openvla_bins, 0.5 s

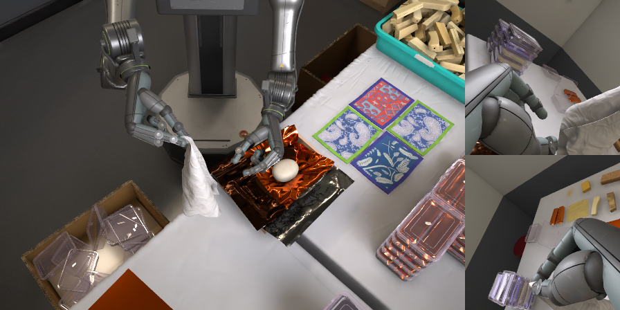R -106 -33 807, 83 55 4, -54 82 -19, 0, tips 14 48 149, 20 60 149, 7 54 74, -12 51 67, -26 50 60. L 27 26 1052, -77 63 -10, -60 -68 42, 16, tips 18 -32 148, 18 -79 149, 7 -52 89, -12 -48 79, -25 -46 71. Camera 1842, 2 -55 -84

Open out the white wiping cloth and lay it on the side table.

132 116 116 76 99 113 0 128 128 128 128 128 128 128 128 128 128 128 128 128 128 128 134 125 130 123 126 131 35 128 128 128 128 128 128 128 128 128 128 128 128 128 128 128
